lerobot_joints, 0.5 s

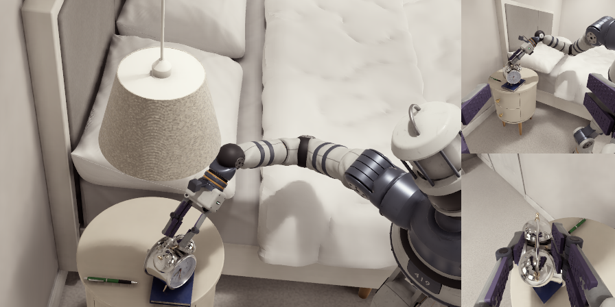R joints -4 52 -131 117 75 62 -8, 416 -481 186, 78 10 -62, 10 -99 -5, 38. L joints 146 32 37 79 31 -80 66, 444 54 343, -33 -93 -14, -94 33 5, 120. Torso joints 341. Camera 1116 325 1490, -53 -50 -69, -74 67 8
{"right_j1.pos": -3.7, "right_j2.pos": 52.2, "right_j3.pos": -131.2, "right_j4.pos": 116.7, "right_j5.pos": 74.6, "right_j6.pos": 62.0, "right_j7.pos": -8.3, "right_grip.pos": 32, "left_j1.pos": 145.5, "left_j2.pos": 31.6, "left_j3.pos": 36.8, "left_j4.pos": 78.6, "left_j5.pos": 31.1, "left_j6.pos": -80.2, "left_j7.pos": 65.7, "left_grip.pos": 100, "t1.pos": 340.7}

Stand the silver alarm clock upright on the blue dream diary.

{"right_j1.pos": -5.7, "right_j2.pos": 50.3, "right_j3.pos": -124.1, "right_j4.pos": 119.6, "right_j5.pos": 77.4, "right_j6.pos": 66.9, "right_j7.pos": -9.0, "right_grip.pos": 48, "left_j1.pos": 145.5, "left_j2.pos": 31.6, "left_j3.pos": 36.8, "left_j4.pos": 78.6, "left_j5.pos": 31.1, "left_j6.pos": -80.2, "left_j7.pos": 65.7, "left_grip.pos": 100, "t1.pos": 340.8}
